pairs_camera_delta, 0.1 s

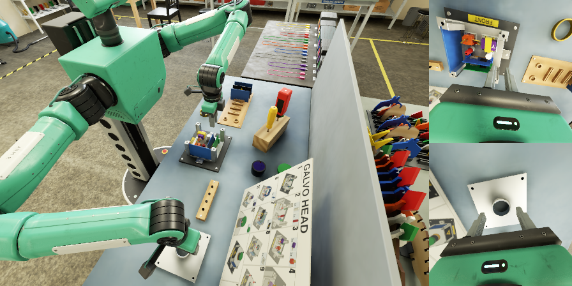R -91 297 565, 3 65 76, -94 -23 24, 70. L -4 -87 810, 4 66 75, 33 -72 61, 20. Base. Camera 666, -3 -66 -75

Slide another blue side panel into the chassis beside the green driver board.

L: position x=+22 y=-36 z=+30 rotation rx=+0.4 ry=+0.0 rz=+0.0 grip=-1 | base forward=+0 left=+0 turn_left=+0.0
